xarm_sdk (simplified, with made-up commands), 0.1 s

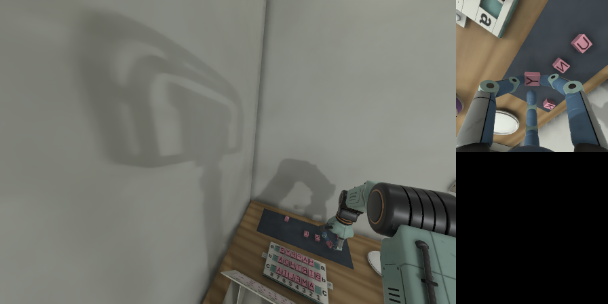R 478 -313 58, 0 -1 -100, 91 -42 0, 26, tips 0 -22 147, 19 12 147, -17 9 146. Base. Camera 65 203 742, 90 -7 -44, -7 -100 0
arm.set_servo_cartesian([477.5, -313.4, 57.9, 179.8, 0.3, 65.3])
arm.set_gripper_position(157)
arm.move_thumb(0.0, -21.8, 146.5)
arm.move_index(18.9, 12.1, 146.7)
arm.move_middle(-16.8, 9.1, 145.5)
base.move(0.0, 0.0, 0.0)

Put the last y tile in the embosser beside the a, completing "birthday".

arm.set_servo_cartesian([478.1, -291.3, 65.9, 180.0, -0.2, 76.8])
arm.set_gripper_position(70)
arm.move_thumb(0.0, -19.3, 145.7)
arm.move_index(16.3, 9.1, 145.6)
arm.move_middle(-17.3, 9.4, 145.6)
